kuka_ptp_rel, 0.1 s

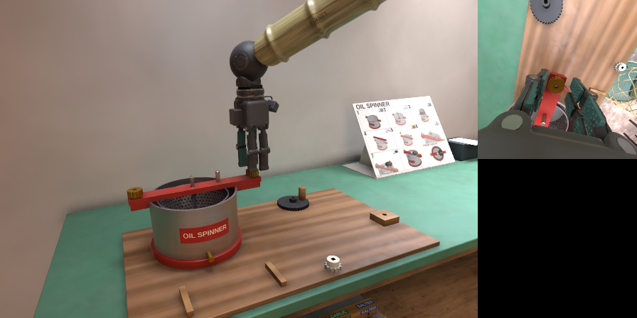R joints 128 27 32 81 134 65 128, 873 -272 197, 0 0 -100, -98 21 0, 42. Torso joints 595. Camera 300 163 410, 79 -54 -28, -58 -82 -5

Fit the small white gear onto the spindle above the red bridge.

PTP_REL {A1 0.89, A2 0.26, A3 -0.07, A4 1.44, A5 -1.02, A6 0.40, A7 -1.84}
GRIP(45.0)
